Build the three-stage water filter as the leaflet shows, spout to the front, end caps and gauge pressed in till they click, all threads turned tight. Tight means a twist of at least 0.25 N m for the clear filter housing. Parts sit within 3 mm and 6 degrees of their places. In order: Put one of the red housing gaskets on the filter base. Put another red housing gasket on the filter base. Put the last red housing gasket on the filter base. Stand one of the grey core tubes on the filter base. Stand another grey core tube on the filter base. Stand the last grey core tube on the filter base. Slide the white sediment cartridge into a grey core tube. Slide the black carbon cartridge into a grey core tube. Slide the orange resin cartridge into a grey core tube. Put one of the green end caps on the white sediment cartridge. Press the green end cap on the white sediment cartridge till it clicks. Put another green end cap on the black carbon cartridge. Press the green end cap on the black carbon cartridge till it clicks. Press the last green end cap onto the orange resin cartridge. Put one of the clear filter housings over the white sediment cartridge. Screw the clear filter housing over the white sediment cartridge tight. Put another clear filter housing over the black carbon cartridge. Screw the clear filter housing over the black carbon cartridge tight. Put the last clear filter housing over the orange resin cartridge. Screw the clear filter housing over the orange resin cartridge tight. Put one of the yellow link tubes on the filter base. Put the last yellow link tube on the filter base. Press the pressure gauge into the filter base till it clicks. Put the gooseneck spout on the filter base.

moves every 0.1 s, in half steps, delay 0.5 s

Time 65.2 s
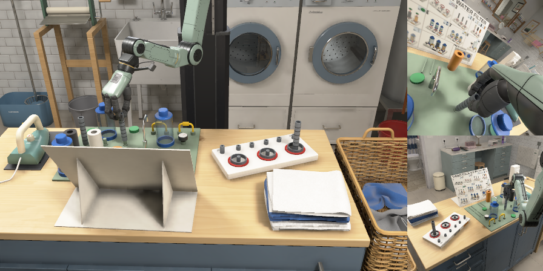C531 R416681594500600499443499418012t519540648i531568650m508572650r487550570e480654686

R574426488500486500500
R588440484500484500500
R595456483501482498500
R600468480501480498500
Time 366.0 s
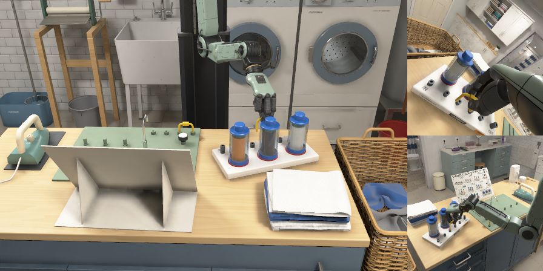C531 R554685587497598482529484406008t520541649i531569650m508568650r487551567e503651701

R498502499
hold
hold
hold
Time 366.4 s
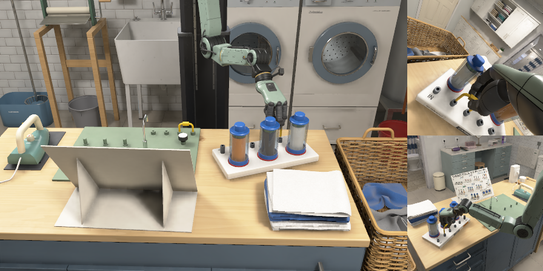C531 R561691584498599483532484407008t520541649i531569650m508568650r487551567e507650695

hold
hold
hold
R500502500
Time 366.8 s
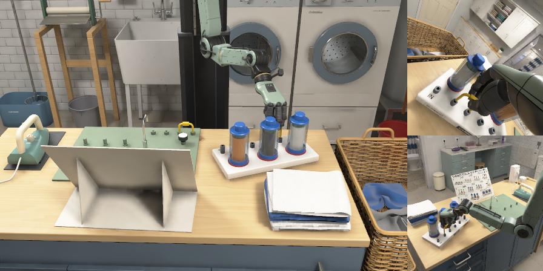C531 R561691584499598483532484407008t520541649i531569650m508568650r487551567e507650695

R498504499
R497504501
R497504501
R500504500i498493498r499501500
R500504500
R500504500
R500504500
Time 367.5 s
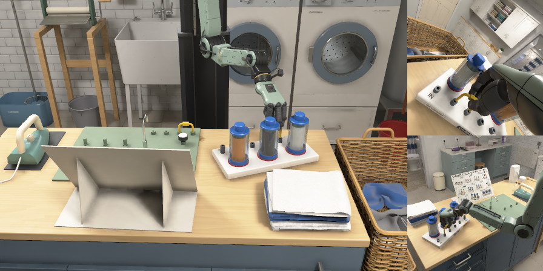C531 R561692584499598483532484407008t520541649i531569650m508568650r487551567e507650695

R500504500
hold
hold
hold
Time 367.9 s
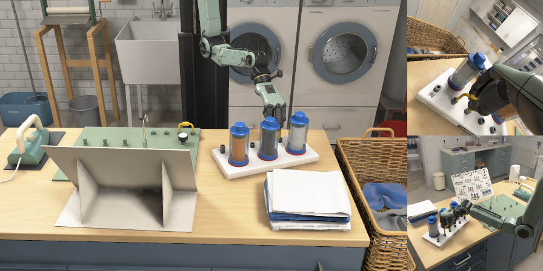C531 R561692584499598483532484407008t520541649i530569650m508568650r486552567e507650696

hold
hold
hold
R500498500
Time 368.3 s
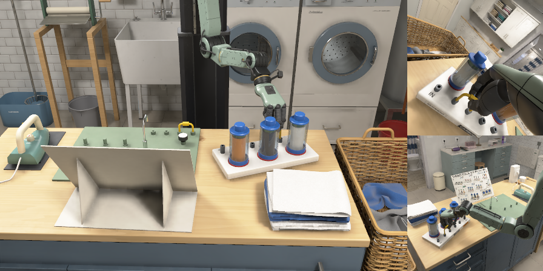C531 R561693584499598483532484407008t520541649i530569650m508568650r486552567e507650696

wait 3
R498508499502500501500
R498518499
R500518500
R500514500
hold
hold
Ri499493497m500494498
